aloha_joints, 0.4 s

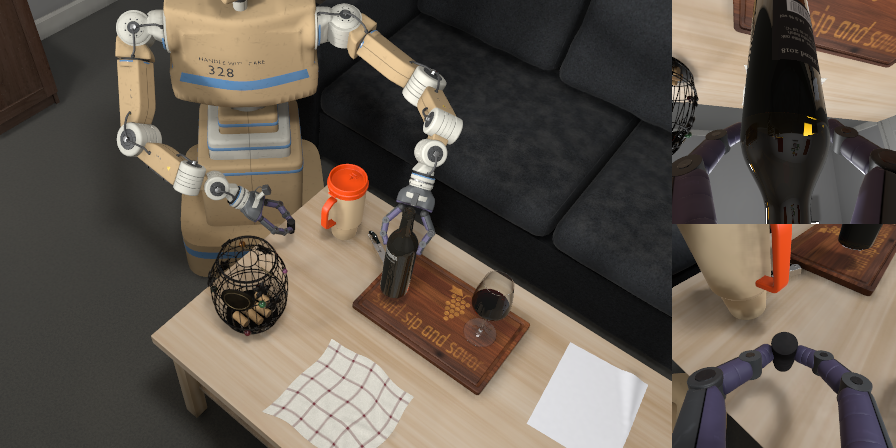R joints 55 7 -56 72 -48 -13 126, 462 103 100, 15 81 -57, 98 -18 0, 15, tips 0 -16 145, 0 15 146. L joints 84 46 -51 60 -64 -8 -25, 664 375 245, 63 -31 -71, 44 90 -1, 68, tips 0 44 146, 0 -41 146. Torso joints 207. Camera 1699 46 1604, -63 10 -77, 10 99 4
[1.460, 0.800, -0.887, 1.045, -1.113, -0.141, -0.441, 0.54, 0.000, 0.044, 0.146, 0.000, -0.041, 0.146, 0.968, 0.115, -0.981, 1.255, -0.836, -0.227, 2.206, 0.12, 0.000, -0.016, 0.145, 0.000, 0.015, 0.146, 0.207]

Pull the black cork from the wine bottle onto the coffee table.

[1.446, 0.821, -0.880, 0.952, -1.007, -0.276, -0.343, 0.43, 0.000, 0.008, 0.136, 0.000, 0.010, 0.126, 0.918, 0.059, -1.035, 1.009, -0.726, -0.095, 2.016, 0.00, 0.000, 0.014, 0.127, 0.000, -0.026, 0.118, 0.208]
